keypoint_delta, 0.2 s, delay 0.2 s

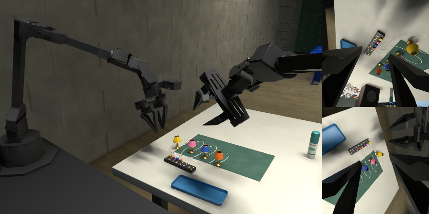R 110 250 638, -45 72 53, -51 -69 51, 46. L -5 340 762, 29 92 -25, 44 10 89, 44. Camera 459, 0 33 94, 100 0 0

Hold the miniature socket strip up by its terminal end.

R506518505490492510496486507 L510539510513493481494496492
